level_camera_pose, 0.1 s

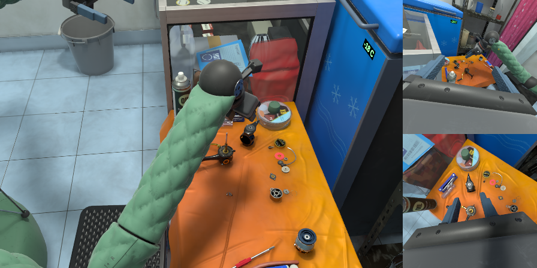R 102 659 718, 30 83 46, 82 2 -58, 46. L -209 464 885, 88 20 -42, -42 -4 -91, 110. Camera 1336, 0 72 70, 100 0 0
R526665430530583546582502442046 L448616471588520458458496409110

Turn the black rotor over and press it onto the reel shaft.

R529673438530586543582501442046
